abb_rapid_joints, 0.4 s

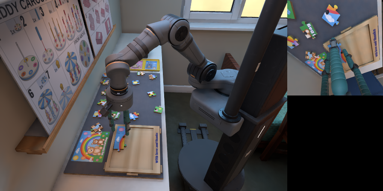R joints -56 -29 35 86 -20 69 90, 190 544 41, 2 1 -100, -41 -91 -2, 59. Torso joints 581. Base. Camera -301 779 633, 64 -46 -61, -58 -82 1
MoveAbsJ [-56.3,-28.5,34.8,85.5,-20.1,69.3,90.4], vmax, fine, tool0;
g_MoveTo 59.0;
Set_torso [580.9];
Set_base [0.0,0.0,0.0];

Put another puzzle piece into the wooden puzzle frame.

MoveAbsJ [-51.7,-31.3,30.0,92.9,-18.8,66.5,80.4], vmax, fine, tool0;
Set_base [-0.1,0.1,0.0];
